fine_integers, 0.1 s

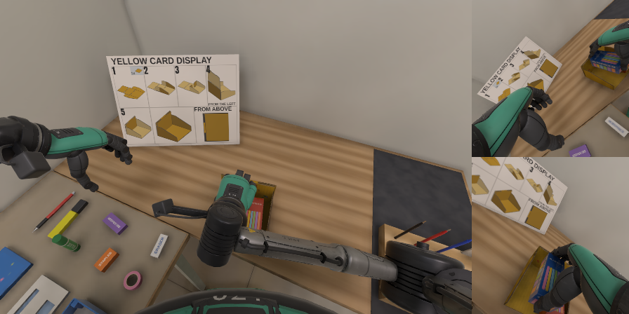R 333 18 109, 19 4 -98, 95 -25 17, 96, tips 14 -8 124, 21 106 124, 4 104 126, -13 105 121, -28 100 105. L 350 269 209, -3 0 -100, -87 49 3, 68, tips 15 -6 124, 21 -88 125, 4 -89 125, -12 -89 122, -27 -88 109. Base. Head 0 49. Camera 94 0 575, 63 0 -78, 0 -100 0
33323,1820,10903,24031,18646,2624,9600,1402,-798,12389,2098,10590,12411,381,10384,12591,-1283,10489,12095,-2817,10033,10452,35019,26950,20935,15654,-26918,-202,6800,1499,-551,12433,2107,-8834,12522,367,-8869,12525,-1210,-8934,12166,-2681,-8822,10943,0,0,0,7,8517

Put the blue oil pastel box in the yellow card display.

33028,3142,10174,23992,18765,2646,8313,1300,3325,12497,2013,7892,12890,385,8968,12654,-1222,9388,12277,-2821,10048,10476,35006,26938,20942,15654,-26918,-188,6780,1513,-495,12427,2105,-8815,12519,363,-8848,12523,-1262,-8961,12166,-2734,-9125,10858,-2,4,1,6,8507
